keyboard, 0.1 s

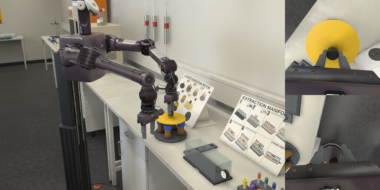R 14 639 1278, 0 100 0, -66 0 -75, 53. L 156 651 1593, 0 100 1, 42 -1 91, 33. Base. Camera 810, -1 32 95, 100 2 0

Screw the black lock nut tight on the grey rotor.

L> e11 x33
